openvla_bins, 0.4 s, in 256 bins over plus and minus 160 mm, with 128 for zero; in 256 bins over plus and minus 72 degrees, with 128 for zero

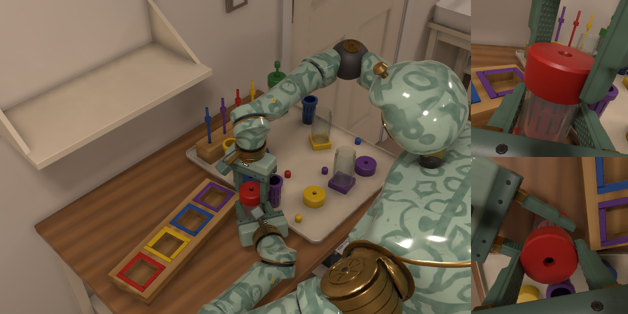R 38 83 1248, 4 75 66, -84 -33 43, 59. L 38 115 1285, -25 -52 81, 97 -20 17, 54. Base. Camera 1017, -4 -75 -66

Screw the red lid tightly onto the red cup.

128 128 129 130 189 181 126 127 127 127 127 120 121 101 128 128 128
